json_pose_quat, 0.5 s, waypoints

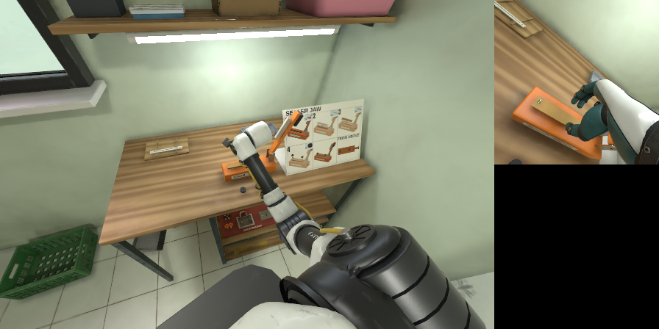R 540 -359 912, 4 -1 -100, 96 -29 4, 37, tips 15 21 125, 24 73 126, 7 73 125, -10 41 66, -21 39 60. Base. Head -34 45. Camera 76 -50 1449, 56 -39 -73, -56 -83 2
{"arm": {"position": [0.540, -0.359, 0.912], "rotation": [0.016, 0.804, 0.594, 0.011], "gripper": 0.037, "thumb": [0.015, 0.021, 0.125], "index": [0.024, 0.073, 0.126], "middle": [0.007, 0.073, 0.125], "ring": [-0.010, 0.041, 0.066], "little": [-0.021, 0.039, 0.060]}, "base": [0.000, 0.000, 0.000], "head": [-0.595, 0.787]}

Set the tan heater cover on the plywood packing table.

{"arm": {"position": [0.540, -0.359, 0.870], "rotation": [0.017, 0.804, 0.594, 0.011], "thumb": [0.015, 0.020, 0.125], "ring": [-0.010, 0.041, 0.065]}, "head": [-0.592, 0.788]}
